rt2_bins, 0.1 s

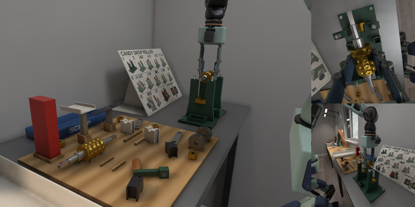R 401 -336 184, 1 0 -100, -100 -1 -1, 43. Base. Camera 150 548 312, 47 -84 -28, -87 -49 3

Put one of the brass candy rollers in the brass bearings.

0 128 128 119 128 128 128 196 128 128 128
